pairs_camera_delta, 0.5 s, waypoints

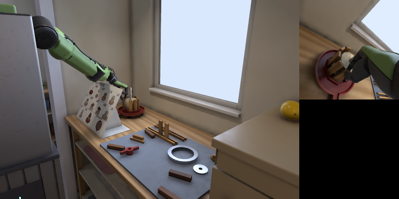R -191 -11 1430, 8 98 19, 94 -14 32, 0, tips 16 37 125, 16 56 126, 7 45 62, -10 43 56. Camera 529, 0 -96 -28

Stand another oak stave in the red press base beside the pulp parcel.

position x=+0 y=+0 z=+0 rotation rx=-0.3 ry=+0.2 rz=+0.0 grip=+5 thumb thumb_x=+1 thumb_y=-4 thumb_z=+0 index index_x=+0 index_y=+4 index_z=+0 middle middle_x=+0 middle_y=+0 middle_z=+0 ring ring_x=+0 ring_y=-1 ring_z=+1
